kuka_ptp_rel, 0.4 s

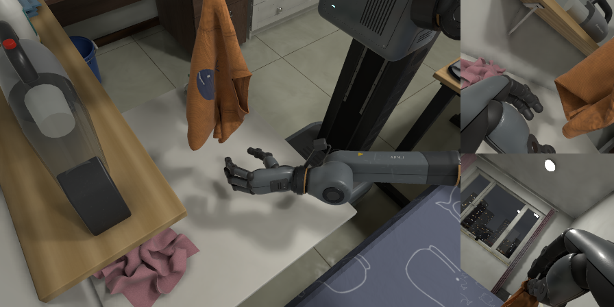R joints 100 64 -95 81 21 67 85, 553 -9 1230, -15 75 -64, -11 63 77, 0, tips 18 42 122, 24 57 124, 6 55 124, -13 51 120. L joints 22 65 -55 112 40 6 92, 552 88 858, 1 -95 -30, -100 0 -5, 49, tips 17 -14 124, 27 -80 124, 6 -80 125, -16 -80 121. Torso joints 584. Base. Camera 827 426 1496, -33 -47 -82, -81 58 0

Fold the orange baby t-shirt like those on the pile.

L: PTP_REL {A1 -0.92, A2 -8.73, A3 3.42, A4 0.50, A5 -1.78, A6 -9.39, A7 -1.36}
L: GRIP(47.4)
L: SET_index({index_x -0.1, index_y 1.0, index_z 0.0})
